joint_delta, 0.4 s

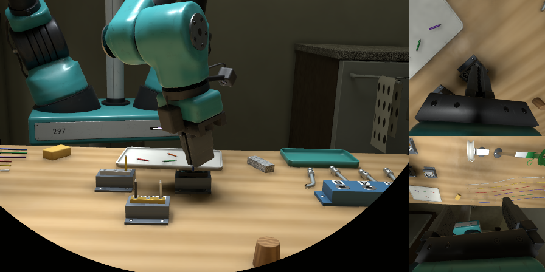R joints -8 27 82 -21 75 14, 643 -309 1145, 0 0 -100, 0 -100 0, 94. L joints -20 60 77 -33 65 155, 715 69 874, -9 25 -96, 91 41 2, 3. Camera 1346 -107 1067, -93 27 -24, 27 96 3

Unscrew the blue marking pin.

L499477565417416249506
